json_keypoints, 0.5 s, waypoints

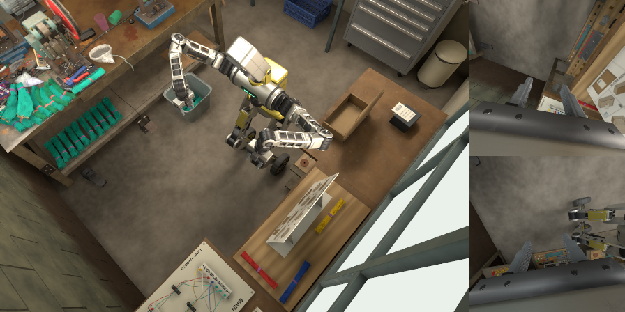R 381 -222 221, -1 0 -100, -100 1 1, 60. L 422 292 326, 26 -15 -95, -5 99 -16, 56. Base. Camera 882 681 1697, -28 -31 -91, -67 74 -5
{"right": {"points": [382.0, -221.6, 341.0, 421.1, -222.0, 220.8, 341.5, -221.4, 221.3]}, "left": {"points": [390.0, 309.3, 440.9, 419.9, 329.3, 320.3, 423.4, 254.4, 332.7]}, "base": [0.0, 0.0, 0.000]}

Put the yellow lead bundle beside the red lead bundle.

{"right": {"points": [382.0, -221.5, 341.1, 421.1, -222.0, 220.8, 341.5, -221.4, 221.3]}, "left": {"points": [387.7, 483.0, 482.0, 424.0, 518.9, 366.9, 423.4, 442.8, 368.2]}}
